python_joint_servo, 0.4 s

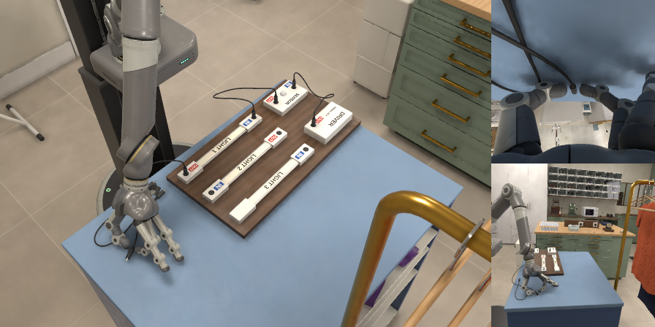R joints 15 38 -24 121 26 -6 -69, 491 -396 868, 24 -48 -85, 95 29 11, 20, tips 0 -22 157, 30 125 157, 0 21 160, -30 125 157. Torso joints 768. Base. Camera 1172 -620 1988, -46 43 -77, 72 70 -3
arm.servo_j([0.264, 0.666, -0.417, 2.111, 0.448, -0.101, -1.207])
arm.gripper.move(0.020)
arm.move_thumb(0.000, -0.022, 0.157)
arm.move_index(0.030, 0.125, 0.157)
arm.move_middle(0.000, 0.021, 0.160)
arm.move_ring(-0.030, 0.125, 0.157)
torso.move(0.768)
base.move(0.000, 0.000, 0.000)

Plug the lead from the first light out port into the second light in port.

arm.servo_j([0.272, 0.669, -0.407, 2.110, 0.449, -0.107, -1.203])
arm.gripper.move(0.009)
arm.move_thumb(0.000, -0.018, 0.158)
arm.move_index(0.030, 0.124, 0.157)
arm.move_middle(0.000, 0.013, 0.160)
arm.move_ring(-0.030, 0.124, 0.157)
